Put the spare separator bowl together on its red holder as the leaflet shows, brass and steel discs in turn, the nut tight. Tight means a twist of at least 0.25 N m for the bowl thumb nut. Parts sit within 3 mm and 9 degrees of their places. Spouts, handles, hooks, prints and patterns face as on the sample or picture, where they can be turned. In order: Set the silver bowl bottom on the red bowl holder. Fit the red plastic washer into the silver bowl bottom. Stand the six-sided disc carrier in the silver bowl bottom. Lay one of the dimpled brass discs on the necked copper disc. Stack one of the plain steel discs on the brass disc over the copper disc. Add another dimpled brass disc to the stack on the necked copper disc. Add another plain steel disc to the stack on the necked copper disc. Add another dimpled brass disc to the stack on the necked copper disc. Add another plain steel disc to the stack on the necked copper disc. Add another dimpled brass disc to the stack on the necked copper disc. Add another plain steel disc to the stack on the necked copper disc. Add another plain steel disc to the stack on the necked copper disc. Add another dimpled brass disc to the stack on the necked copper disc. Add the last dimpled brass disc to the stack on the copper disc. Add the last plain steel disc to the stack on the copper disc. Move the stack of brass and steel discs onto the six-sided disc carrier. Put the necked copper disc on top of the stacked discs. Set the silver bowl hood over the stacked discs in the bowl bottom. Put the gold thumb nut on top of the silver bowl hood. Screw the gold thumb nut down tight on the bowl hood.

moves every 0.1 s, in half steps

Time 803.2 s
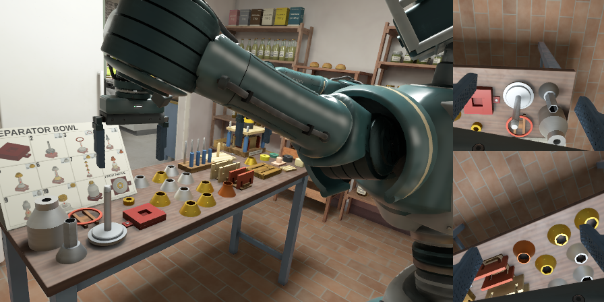C517 R528561468500600500421500439110e600516486 L458555388500600500421500439110e486500318

hold
hold
L497502500501500502500
L493504501503498503500
L490504501507498505500e504502492
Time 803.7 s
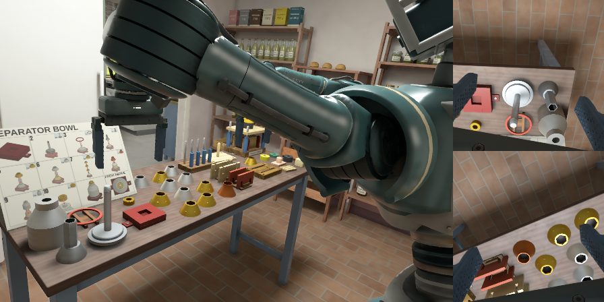C517 R528561468500600500421500439110e600516486 L457555389498600502422500438110e485500318

L487506503508498506500e505502488
L483508504511496509500e505504488
L478510505512496511500e506508485
L477510507514496514500e507510481
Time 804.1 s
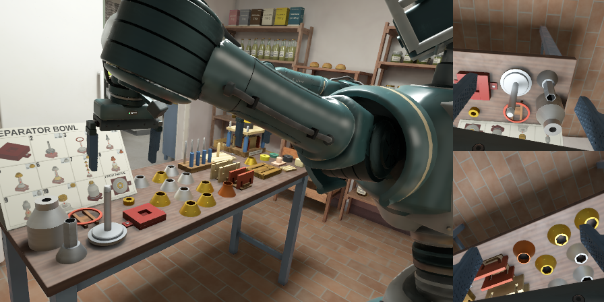C517 R528561468500600500421500439110e600516486 L453557389491599510423499436110e487501315

L475510508517496514500e506514479
L473512512520498515500e506516479
L473512518521498516500e506520476
L476512521525500518500e508524475
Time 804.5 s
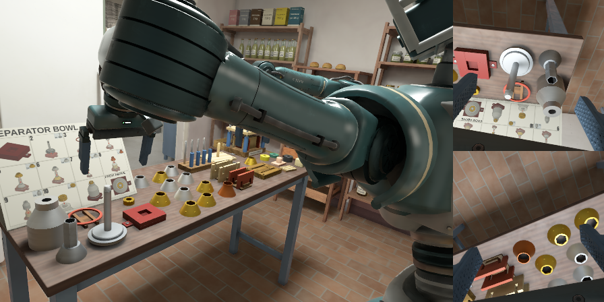C517 R528561468500600500421500439110e600516486 L448559392480595524424500435110e488504311

L478510526528500518500e508524475
L480508532530502517500e506526479
L487504540531506518500e506528479
L494500549534508519500e503534485
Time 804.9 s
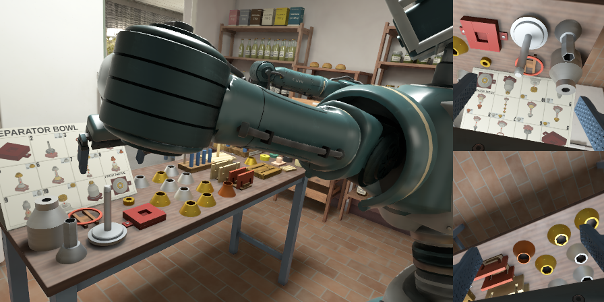C517 R528561468500600500421500439110e600516486 L444561399469584544422505437110e489510306

L502494556537512519500e503534485
L512490563540516519500e501536489
L520478570541520521500e499534493
L522460576542526528500e496538495
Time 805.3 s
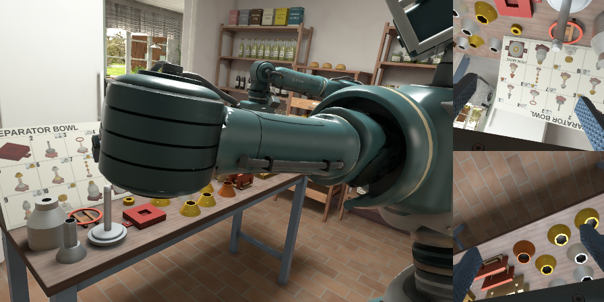C517 R528561468500600500421500439110e600516486 L447558413466563570414509450110e489517304

L514436579542532543500e491540502
L510410580541536562500e488536510
L512392573539538577500e486532517
L525378567538542588500e485532520
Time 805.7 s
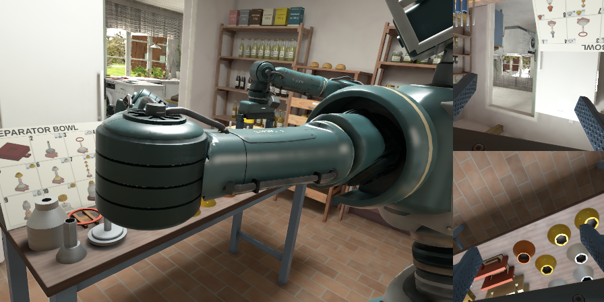C517 R528561468500600500421500439110e600516486 L450538429468522592407476473110e487525306

Re502500499 L544372562537542597500e482528525
Re502500499 L568378556537540600500e480522532
L592390548535542601500
L610406538534542602500
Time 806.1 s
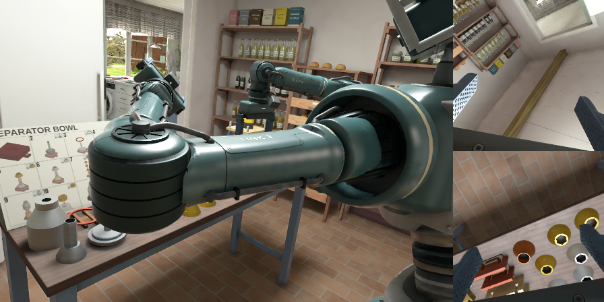C517 R528561468500600500421500439110e600516486 L465514440496483598439422484110e483530312

L627426527532544604500e477502541
L635450517531544605500e478496542
L636472506529544603500e479488541
L634498497528544602500e481482542
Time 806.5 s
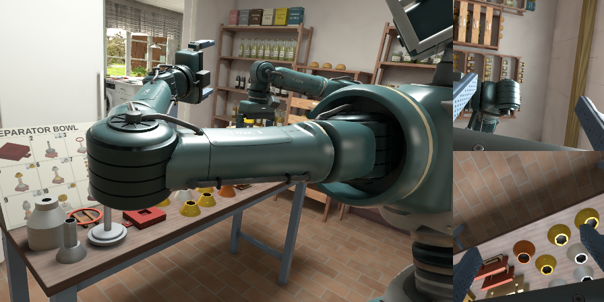C517 R528561468500600500421500439110e600516486 L494504443544478587503404474110e479530321

Re500500500 L620520488526544599500e484474540
L604540481521546597500e488470539
L586554475517546595500e490468537
L565566472513546591500e493460535
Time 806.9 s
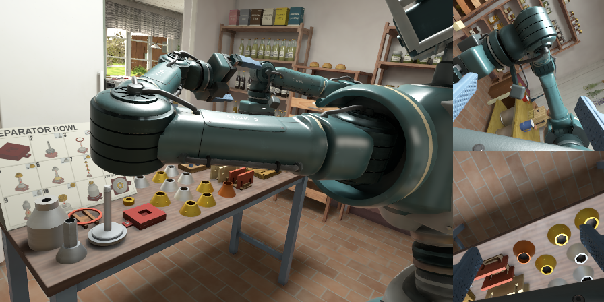C517 R528561468500600500421500439110e600516486 L515513439575509566552430451110e476524329

L540572469510544586500e494460531
L519572466506542581500e498458528
L499568467502540577500e500460521
L482562466498536572500e502460522
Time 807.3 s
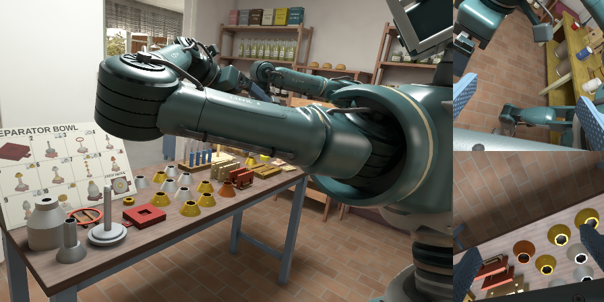C517 R528561468500600500421500439110e600516486 L517528433573552544565468430110e475515334

L467552467496534566500e504460517
L459544467492530562500e507456515
L453534469489526556500e507460512
L451524470489522549500e508466509
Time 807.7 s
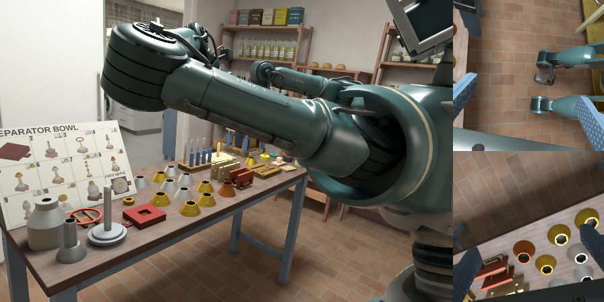C517 R528561468500600500421500439110e600516486 L509537426551582527557491419110e477507337

L451516473489518543500e508470506
L454510473490516537500e508472504
L459504477490514532500e508476504
L466502481492510525500e507480502
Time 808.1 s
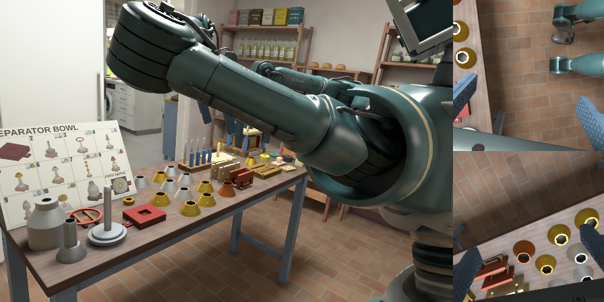C517 R528561468500600500421500439110e600516486 L500539420530594516549499413110e478501338

L473500486493506519500
L481498490495504512500
L491498495496502508500
hold
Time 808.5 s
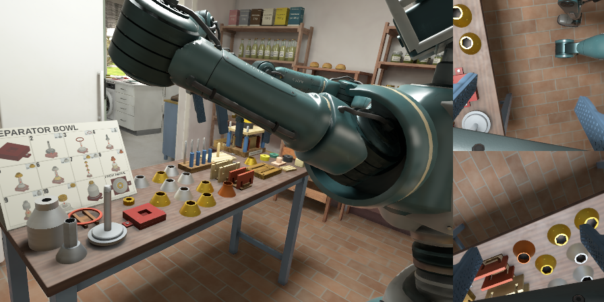C517 R528561468500600500421500439110e600516486 L496539419523597512547500412110e479499339

L500500500
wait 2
L489508499500502500460
L473518499500506503460
L449536498497508505460
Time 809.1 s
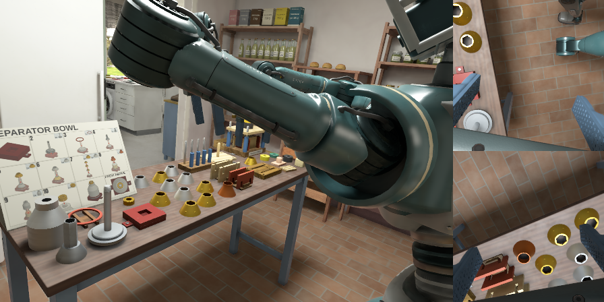C517 R528561468500600500421500439110e600516486 L494540419522597512545500411100e479500339

L426552499496512508460
L408566499496516511460
L395574499497518513466e492520515
L389576499496520514500e493518519
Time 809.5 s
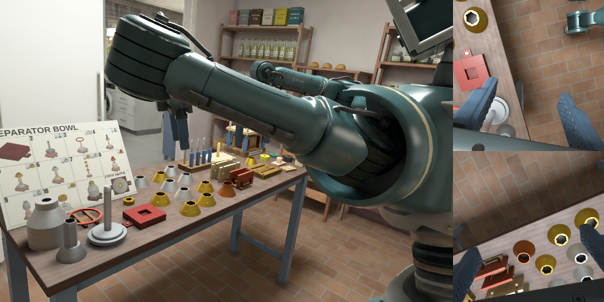C517 R528561468500600500421500439110e600516486 L475553419516598507536501407064e477505341

L389576499496520514500e491522526
L389576499496520514500e490524532
L389576499496518514500e492520538
L401568500496516514500
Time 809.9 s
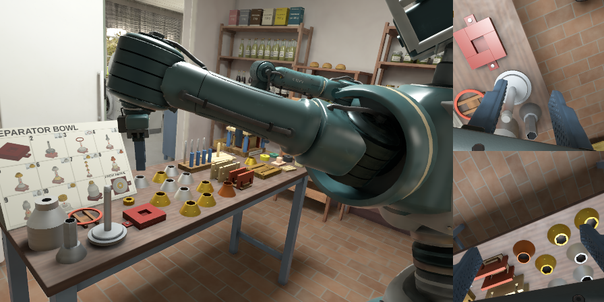C517 R528561468500600500421500439110e600516486 L452569418508600502522500403048e475509347

L415558501497516513500
L438542500498512510500
L462526501500506506500
L481512503
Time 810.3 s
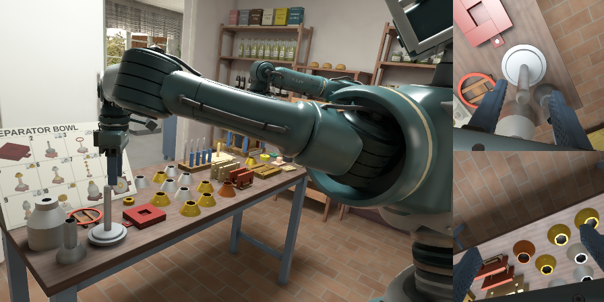C517 R528561468500600500421500439110e600516486 L438579418501600500514500401048e474513354

hold
hold
hold
L492506499498500501483
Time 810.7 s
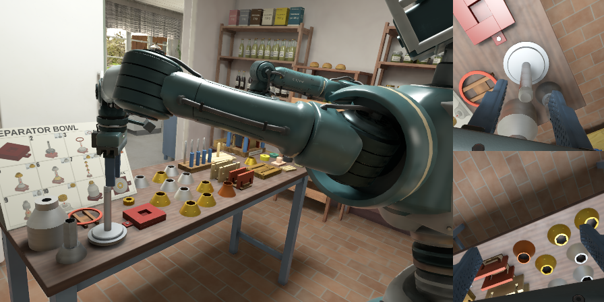C517 R528561468500600500421500439110e600516486 L437579418501600500514500401046e474513354

L483516499
L483534499500500503500
L489548499
L494558500
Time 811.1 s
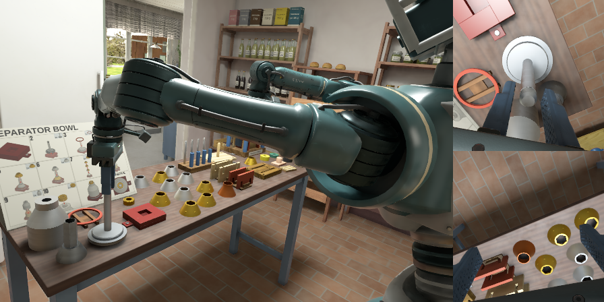C517 R528561468500600500421500439110e600516486 L434587418499600500514500401031e474516356

L497558500
L500556500
L500550500
L500536500
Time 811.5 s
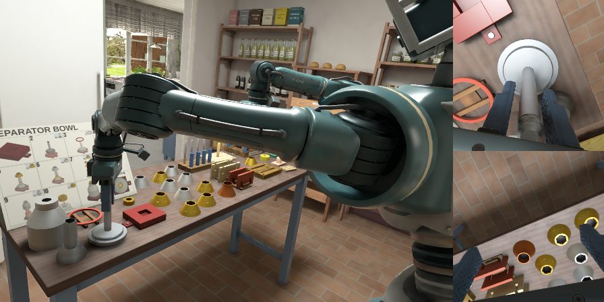C517 R528561468500600500421500439110e600516486 L434599418499600500514500401031e473521358

L500524500
L500512500
hold
hold
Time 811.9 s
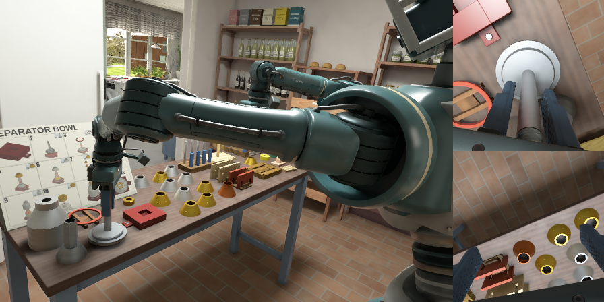C517 R528561468500600500421500439110e600516486 L434601418499600500514500401031e473523358

L500498500500500500482
hold
hold
hold
hold
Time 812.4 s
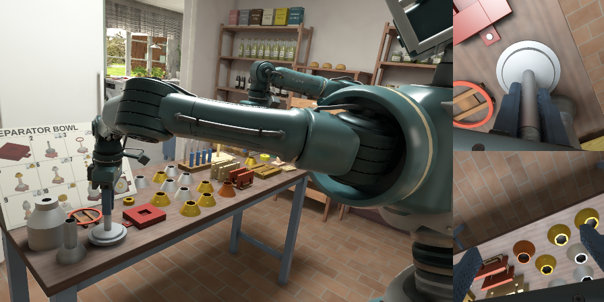C517 R528561468500600500421500439110e600516486 L434601418499600500514500401018e473523358

hold
L500488500
L501474502
L514452514500490500500
L536436530501476502500e504460502
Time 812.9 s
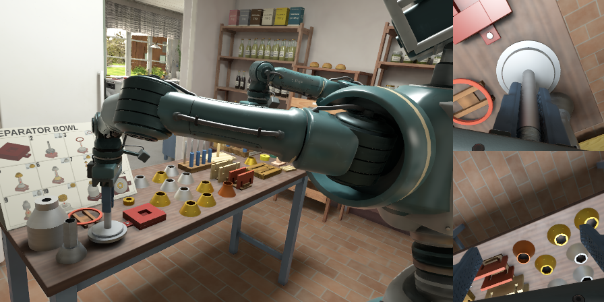C517 R527561468500600500421500439110e600516486 L435598418500600499517499401018e473521358

L565436552501458502500
L585452567501446502500
L597474575503438500500
L595492572501436502500
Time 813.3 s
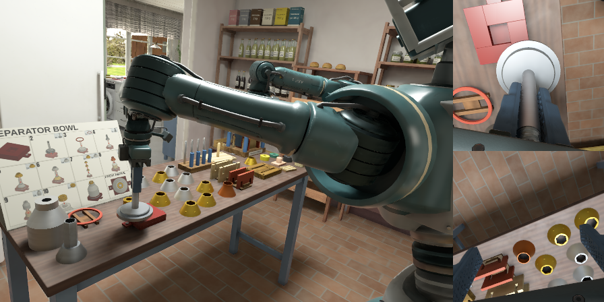C517 R528561468500600500421500439110e600516486 L451589431499600500551500414018e475514363

L588504564500442500500
L573508556500452500500e514492551
L549508537501466502500e511494538
L531502524501480502500e507498523
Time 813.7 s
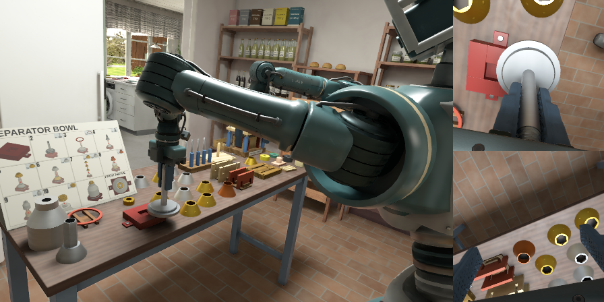C517 R528561468500600500421500439110e600516486 L466592443500600500577500436018e477513373

L513496510500490500500e503498510
Le501498504
hold
hold
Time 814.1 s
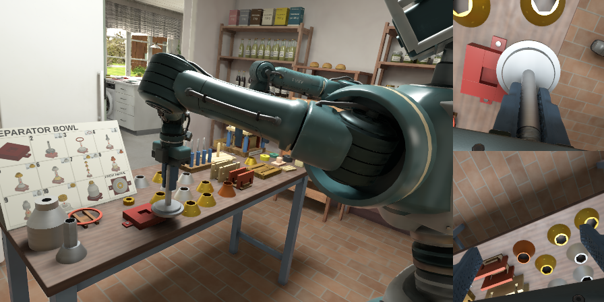C517 R527561468500600500421500439110e600516486 L468592444500600499580500440018e478513374

hold
hold
L502492499
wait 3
L490494501
L477494504498500501500
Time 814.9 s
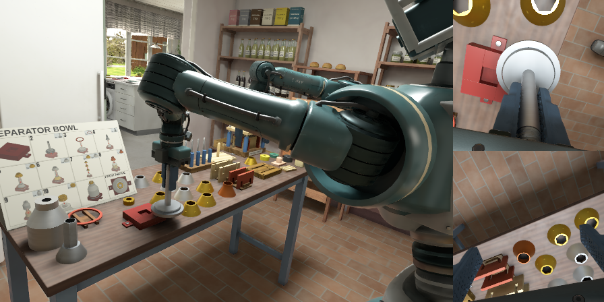C517 R528561468500600500421500439110e600516486 L467592444500600500580500440018e478514374

L461496507497500503500
L454496510497500503500
L450498508497500503500
L451498510497500503500
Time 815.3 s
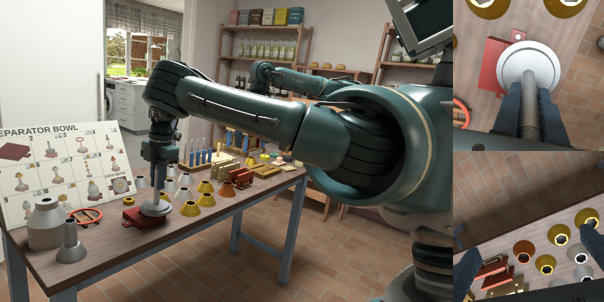C517 R527561468500600500421500439110e600516486 L458593446499600497580499440018e479517378

L460498508
L471500506498500501500
L484502503
L493502501
